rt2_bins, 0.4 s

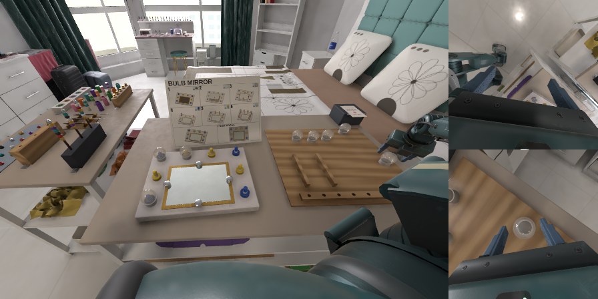R 249 -856 861, 20 -38 -90, -91 -42 -2, 67. L 311 322 1086, 1 0 -100, 100 7 1, 110. Base. Head -26 42. Camera 104 -37 1328, 67 -33 -67, -44 -90 0

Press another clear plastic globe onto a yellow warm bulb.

0 128 129 112 127 129 130 100 128 128 128 128 128 128 0 128 128 128 128 128
